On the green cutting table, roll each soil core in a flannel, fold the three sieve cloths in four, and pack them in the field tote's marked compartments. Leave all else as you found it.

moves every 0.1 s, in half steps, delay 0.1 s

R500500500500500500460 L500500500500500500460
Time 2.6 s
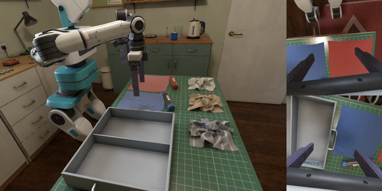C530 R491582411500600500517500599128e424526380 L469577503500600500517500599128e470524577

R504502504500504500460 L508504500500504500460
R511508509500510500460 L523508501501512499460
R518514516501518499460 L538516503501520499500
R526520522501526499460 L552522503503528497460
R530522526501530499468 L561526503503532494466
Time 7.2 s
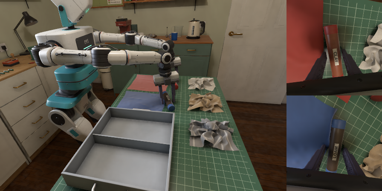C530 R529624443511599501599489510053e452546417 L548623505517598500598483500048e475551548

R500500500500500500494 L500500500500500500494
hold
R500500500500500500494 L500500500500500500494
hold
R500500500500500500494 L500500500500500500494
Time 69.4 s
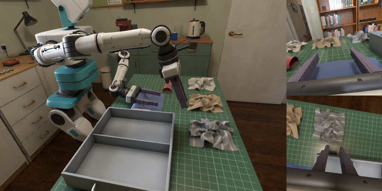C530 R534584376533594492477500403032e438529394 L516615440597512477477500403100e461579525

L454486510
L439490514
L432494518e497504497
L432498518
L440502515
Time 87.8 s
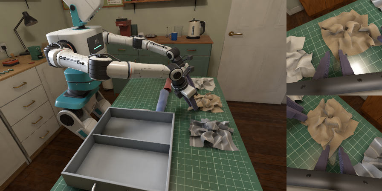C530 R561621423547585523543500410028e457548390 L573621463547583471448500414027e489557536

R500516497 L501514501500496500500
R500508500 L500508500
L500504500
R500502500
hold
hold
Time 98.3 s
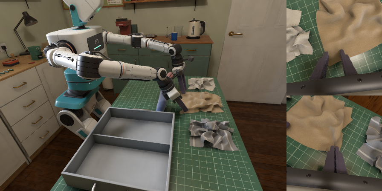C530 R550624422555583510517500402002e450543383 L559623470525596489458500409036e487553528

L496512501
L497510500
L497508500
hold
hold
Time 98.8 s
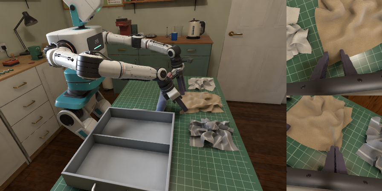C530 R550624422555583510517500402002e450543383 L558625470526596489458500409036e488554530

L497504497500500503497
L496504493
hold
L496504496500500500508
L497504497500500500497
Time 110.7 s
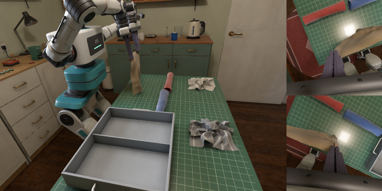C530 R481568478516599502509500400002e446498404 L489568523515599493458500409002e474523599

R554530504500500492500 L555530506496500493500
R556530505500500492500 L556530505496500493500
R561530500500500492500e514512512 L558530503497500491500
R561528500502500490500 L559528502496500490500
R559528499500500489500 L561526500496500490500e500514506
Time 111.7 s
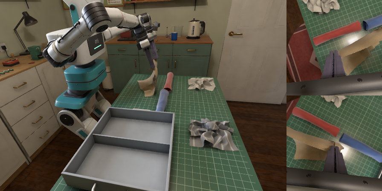C530 R512583479531595503509500400002e456507410 L521583524529595486458500409002e475534603

R560516490500502489500 L561516492496500493500
R563514491500500492500 L561514492497500491500
R560514490500500492500 L558512492497500491500
R548512493 L548510493496500493500
R534508493500500494500 L534506495497500494500
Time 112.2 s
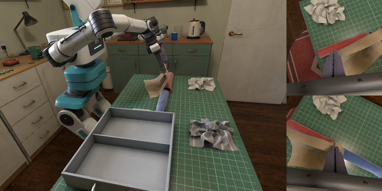C530 R527587477538592504509500400002e460513413 L535587523534593484458500409002e478538599

R519504496 L519502496499500496500
R506500497
L500500500
hold
hold
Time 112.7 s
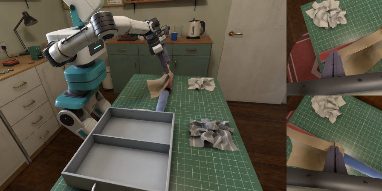C530 R532588476540592504509500400002e461514413 L540588522537591483458500409002e479539598

hold
hold
L500498500
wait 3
R491486503500502503500 L493486504503500503500e499482499
R484468507500502506500 L483468508503500506500e497478500
R474448511498500510500 L474448511505500509500e499474496
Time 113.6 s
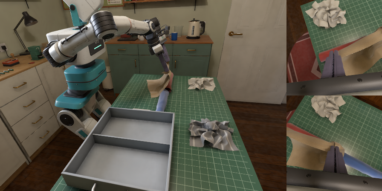C530 R531587477539592504509501400002e461514413 L540587522536592483458500409002e478537598

R467438515498500513500 L468438516507502513500
R458436517498502516500 L463434516508502514500
R453438517498502516500 L456438517507502513500
R449446518498504513500 L453446520505502511500
R441456522500504511500 L447456522505504511500
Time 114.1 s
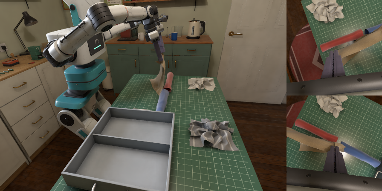C530 R521571480528596503508501400002e458507417 L530571526526596487456500410002e478529597

R437462524498504510500 L444464522507504510500
R436468522498504510500 L441468522507504510500e484480512
R434470523500504511500e483472514 L440470524505504509500e483480514
R434472523500504511500 L440472524505504509500e485488514
R434476521498502510500 L440476521505504509500e484484512
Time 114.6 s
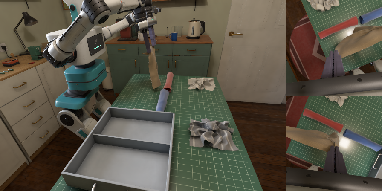C530 R504560487519598502504501400002e454500420 L514560532517598491453500412002e474524601

R437482518498502510500 L443482518505502509500e477472513
R444488514500502508500 L447488517505502509500e480478514
R450492514500502508500 L451492516504502507500e486490511
R453496511500502508500 L454496513504502507500e483490514
R453498511498502507500 L454496513504502507500e480484514
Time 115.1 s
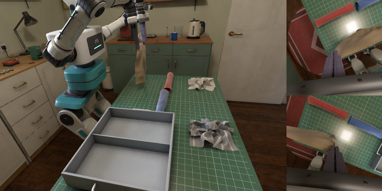C530 R487556492511599501502501400002e451495422 L499556537511599495451501413002e468520605

R452496510500502506500 L453496511503500506500e481488512
R452498510500500506500 L454498510503500506500e486494511
R462500509500500506500 L464500509503502506500
R473500506 L476500506
R486500502 L487500504
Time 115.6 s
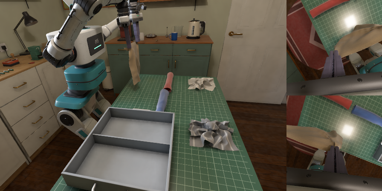C530 R475555495506600501501501400002e449492423 L487555540505600497450500413002e464518608

R497498500499500501500 L496500501501500501500
hold
L501500501
hold
hold
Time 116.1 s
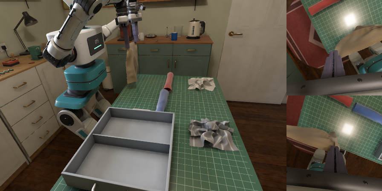C530 R473555495505600500501500400002e448492423 L485555540504600497450500413002e464518608

hold
hold
hold
hold
hold
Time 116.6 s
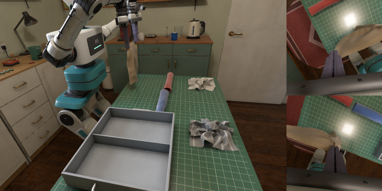C530 R473555495505600500501500400002e448492423 L485555540504600497450500413002e463518608

hold
hold
hold
hold
hold
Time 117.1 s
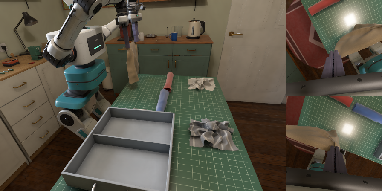C530 R473555495505600500501500400002e448492423 L485555540504600497450500413002e463518608

hold
hold
hold
hold
hold
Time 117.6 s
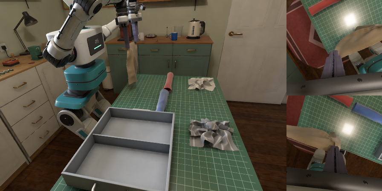C530 R473555495505600500501500400002e448492423 L485555540504600497450500413002e463518608

hold
hold
hold
hold
hold
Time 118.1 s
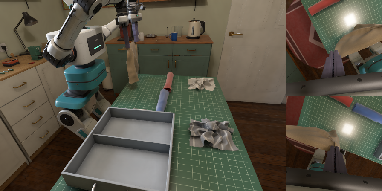C530 R473555495505600500501500400002e448492423 L485555540504600497450500413002e463518608

hold
hold
hold
hold
hold
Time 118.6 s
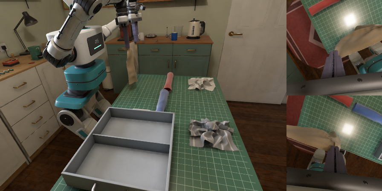C530 R473555495505600500501500400002e448492423 L485555540504600497450500413002e463518608

hold
hold
hold
hold
hold
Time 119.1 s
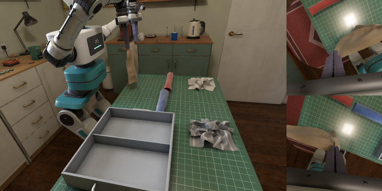C530 R473555495505600500501500400002e448492423 L485555540504600497450500413002e463518608

hold
hold
hold
hold
hold
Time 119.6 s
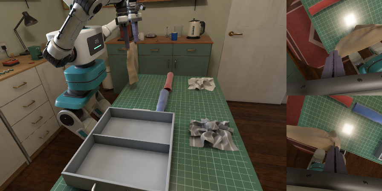C530 R473555495505600500501500400002e448492423 L485555540504600497450500413002e463518608

hold
hold
hold
hold
hold
R501510499 L501508501
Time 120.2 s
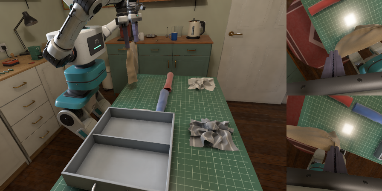C530 R473555495505600500501500400002e448492423 L485555540504600497450500413002e463518608

R504518499 L504518502
R509528497 L508528500
R514534498 L514534498
R524538496500500497500 L526536495497500497500
R534538493500500494500 L536538494497500494500
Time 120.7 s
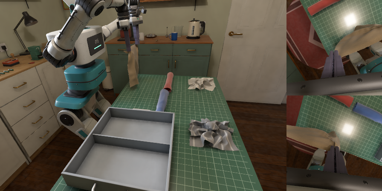C530 R475561495505600500501500400002e450494423 L487561540504600497450500413002e464520609

R543536490500500492500 L543538493496500493500
R547536489500500492500 L546534490496500490500
R547536489500502492500 L548534490496500490500e503508500
R548534490499502490500 L550534489495500491500e504510499
R550532489499500490500 L553532489495500491500
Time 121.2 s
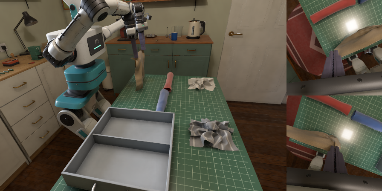C530 R487571493512599501500501400002e454499421 L499571538511599494450500413002e466525609

R551532487500500489500 L554532490496500490500
R554532487500500489500 L553532489495502489500
R554534487499500487500 L554532487493500490500
R554532487499500487500 L556532489495500491500
R551530487499500490500 L553530489496500490500
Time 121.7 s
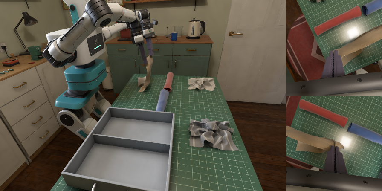C530 R501580489522598500500500400002e457504421 L513580534518598489450500413002e469529608

R551528487500500492500 L551528487496500490500
R550526489500500492500 L551526490495500491500e509506492
R541520491500500492500 L543520493496500493500
R528514495 L530512494497500494500
R514508495 L516506496
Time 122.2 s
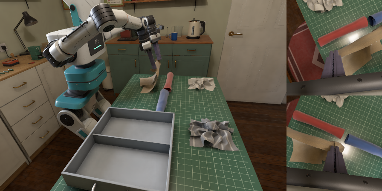C530 R514587487529596501501500400002e460509421 L526587532525596486450500413002e472532606

hold
hold
hold
R500498500499502499500
hold
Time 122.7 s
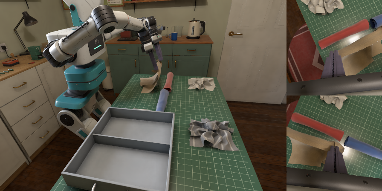C530 R516589486530595501501501400002e461510421 L528589531526595485450500413002e472533605

hold
R500500503500502500500 L507500502500504500500
R500500508500506500500 L517500503500508500500
R500500514500512500500 L524502505500512500500
R501500518500516500500 L528502507501516499500
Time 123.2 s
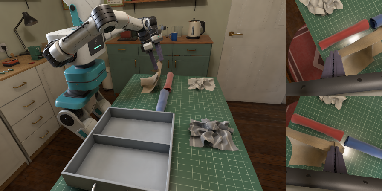C530 R516589487531595500499500400002e461509422 L529588531526595484448500414002e472533605

R501500518500516500500 L531500507501516499500
R501500518500516500500 L531498507500516500500
R500500514500514500500 L525498504499512499500
R501500510500510500500 L518500502499508499500
L510500502
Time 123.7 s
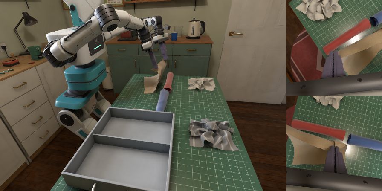C530 R516589492530595495483501401002e462509430 L538588533523595480436500423002e474534603

L504500502501502499500
hold
hold
hold
hold
R500504497500498500500 L492504500500496500500
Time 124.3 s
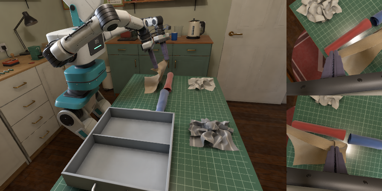C530 R517589492530595495482501402002e462509431 L539589533524595480435500424002e475535603

R499510493500492500500 L484510501500492500500
R500516489500488500500 L476516501500488500500
R502520487500484500500 L469520499500484500500
R500522486500482500500 L467522500500482500500
R498522486499482501500e499504482 L466522502500484503500
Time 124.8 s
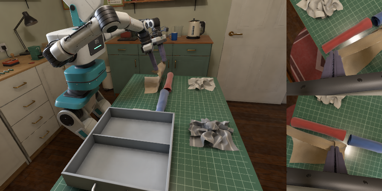C530 R517592490531595498491501400002e462511427 L534592533526595482442501419002e473536605

R493522490499482501500 L462520500500484503500
R487520493500484500500 L458520502501482501500e491496508
R485520492500484500500 L456522500501482501500
R483520494500484503500 L456520500501484501500
R479524495498484504500 L456526503501486504500
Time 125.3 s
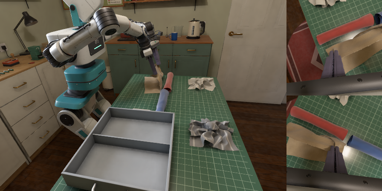C530 R514598488530595503507501400002e462512421 L523598533528595487456500410002e470536608

R477528496499486501500 L458528502501488504500
R476532498499490501500 L458532502501490501500
R473534498500492503500 L459534500501490501500
R475536499500492503500 L460538502500490503500
R476538498499492501500 L465538500501492501500
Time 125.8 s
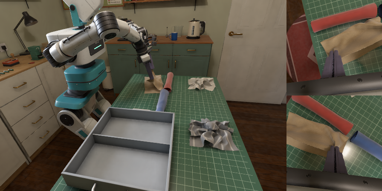C530 R508606487528596506519500402002e463515418 L511606533527596491467500405002e468539610

R480538499 L470536501501496501500
R482536498500498500500 L477536499501498501500
R484536498 L483536499
R489536497500498500500 L486534500500498500500e501506499
R492528500 L487530501
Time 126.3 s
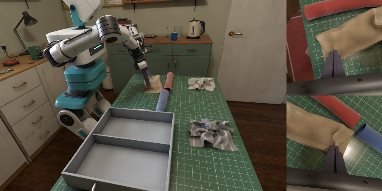C530 R502616487527596507524500403002e464519417 L504616533527596492472500404002e469543611

R492520500 L492520500
R496510498 L494510500
hold
hold
hold
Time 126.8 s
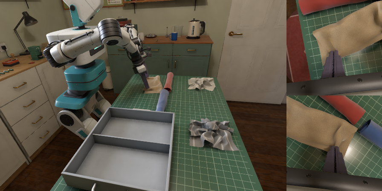C530 R501621487527596507524500403002e465521418 L502621533527596492472500404002e469544610

hold
hold
R501500499
hold
R501500499
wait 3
R500502500 L501502501
R500506500 L501506501
R499508499 L499510501
R499510499 L499510501
R499512499 L499510501
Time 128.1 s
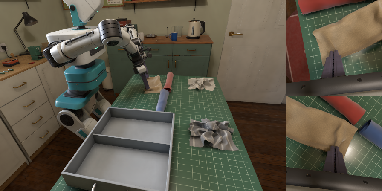C530 R501622486527596507524500403002e465522418 L502622533527596492472500404002e469544610

R500512500 L499512501
R499510499 L497510500
R497508500 L500506500
L500504500
R500508500
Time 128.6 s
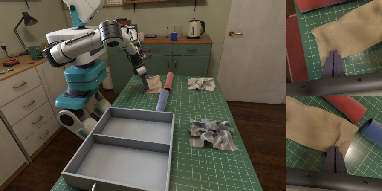C530 R501624486527596507524500403002e466523418 L501624533527596492472500404002e469545610

hold
hold
hold
R502506493500500503525 L504502510500500500533
R503506486 L507502519
R502506484 L506502521
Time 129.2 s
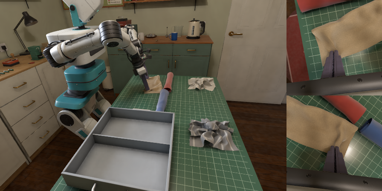C530 R501624486527596507524501403002e466523417 L502624534527596492472500404002e468545611

R502504484 L505500520
R503500494e499492499 L504500510
hold
hold
hold
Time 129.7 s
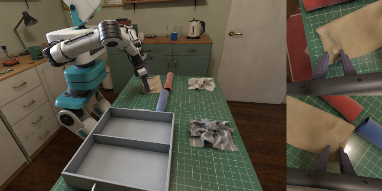C530 R502624483526596507524501403027e465522416 L503625537527596492472500404035e466545613

hold
hold
hold
R499502501
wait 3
R500504500
R501504499 L500500503
R504504496 L501500507
R509504495 L500500511
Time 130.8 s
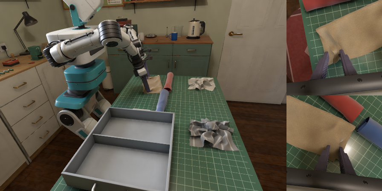C530 R502625483526596507524500403027e465522416 L503624537527596492472500404035e465545614

R510504493 L500500514
R507504493 L502500517
R507504493 L504500519
R507504493 L504500519
R506504495499500499500 L504502519
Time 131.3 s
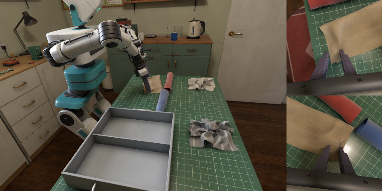C530 R503625483526596507524501403027e465523415 L503624541527596492472500404035e462545617

L504502519
L504500521
R503504497500500500500 L504500521
L502500520
R503500497 L502498517
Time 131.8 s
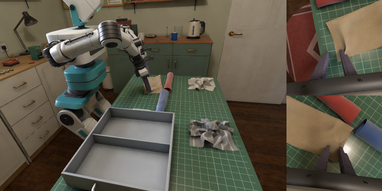C530 R504625482526596507525500403027e465523415 L504624547527596492472500404035e457546620

R503492497 L504492516
R501478499 L502480514
R500464500 L501468513
R500454500 L498456510
R500452500 L500452506
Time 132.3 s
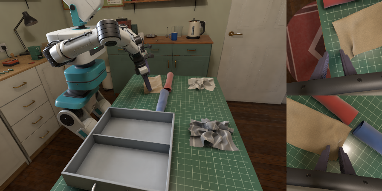C530 R504620482527596507525500403027e464521414 L504620551527596492472500404035e452545623

R500470500 L500470503
R500490500 L500490500
hold
hold
R498500510500504500511 L509500486501498504500
